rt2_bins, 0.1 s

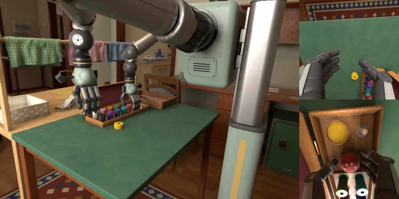R 510 -83 27, 0 0 -100, -100 9 0, 56, tips 0 -37 145, 23 36 147, 0 37 146, -23 36 146. L 396 341 157, 1 -1 -100, 98 -18 1, 49, tips 0 34 145, 23 -32 147, 0 -32 147, -23 -32 147. Base. Camera -148 809 389, 49 -83 -27, -85 -52 4

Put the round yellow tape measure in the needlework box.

0 128 128 131 128 128 128 141 128 128 128 128 128 128 128 128 128 128 128 128 128 128 128 128 128 128 155 128 128 128 128 128 128 128 128 128 128 128 128 128 128 128
